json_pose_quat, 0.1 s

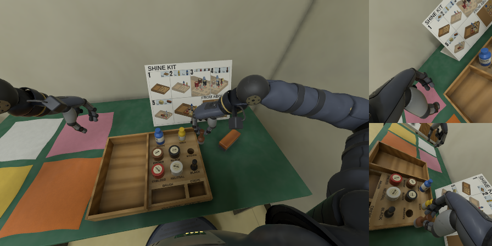R 407 -144 157, 0 0 -100, 56 83 0, 11, tips 16 32 124, 23 58 126, 6 58 125, -10 43 56, -22 42 51. L 486 245 202, 0 0 -100, -94 34 0, 36, tips 15 -21 125, 24 -72 125, 6 -72 126, -10 -40 66, -21 -39 59. Base. Head -12 49. Camera 127 -17 542, 65 -14 -75, -21 -98 0
{"right": {"position": [0.407, -0.144, 0.157], "rotation": [0.000, -0.293, -0.956, 0.001], "gripper": 0.011, "thumb": [0.016, 0.032, 0.124], "index": [0.023, 0.058, 0.126], "middle": [0.006, 0.058, 0.125], "ring": [-0.010, 0.043, 0.056], "little": [-0.022, 0.042, 0.051]}, "left": {"position": [0.486, 0.245, 0.202], "rotation": [0.000, 0.575, -0.818, -0.003], "gripper": 0.036, "thumb": [0.015, -0.021, 0.125], "index": [0.024, -0.072, 0.125], "middle": [0.006, -0.072, 0.126], "ring": [-0.010, -0.040, 0.066], "little": [-0.021, -0.039, 0.059]}, "base": [0.000, 0.000, 0.000], "head": [-0.213, 0.849]}

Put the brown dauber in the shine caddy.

{"right": {"position": [0.400, -0.112, 0.149], "rotation": [0.001, -0.264, -0.964, -0.003], "gripper": 0.000, "thumb": [0.016, 0.041, 0.122], "index": [0.023, 0.053, 0.124], "middle": [0.006, 0.054, 0.124], "ring": [-0.010, 0.043, 0.055]}}
